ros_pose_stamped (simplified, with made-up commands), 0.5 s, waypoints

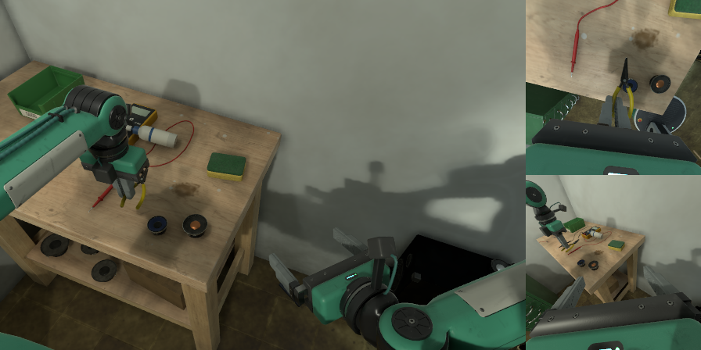R 371 283 217, 63 65 -42, 72 -69 0, 110. L 411 669 126, 1 -1 -100, 10 -99 1, 6. Camera 68 290 707, 64 17 -75, 34 -94 7
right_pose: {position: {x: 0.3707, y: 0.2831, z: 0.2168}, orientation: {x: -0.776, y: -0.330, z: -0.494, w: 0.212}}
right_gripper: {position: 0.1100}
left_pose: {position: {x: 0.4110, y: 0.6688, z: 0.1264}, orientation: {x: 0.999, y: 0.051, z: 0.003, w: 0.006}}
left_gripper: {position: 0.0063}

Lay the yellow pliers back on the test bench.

right_pose: {position: {x: 0.3709, y: 0.2832, z: 0.2167}, orientation: {x: -0.776, y: -0.329, z: -0.495, w: 0.211}}
left_pose: {position: {x: 0.4030, y: 0.7347, z: 0.0340}, orientation: {x: 0.999, y: -0.044, z: 0.005, w: 0.001}}
left_gripper: {position: 0.0000}
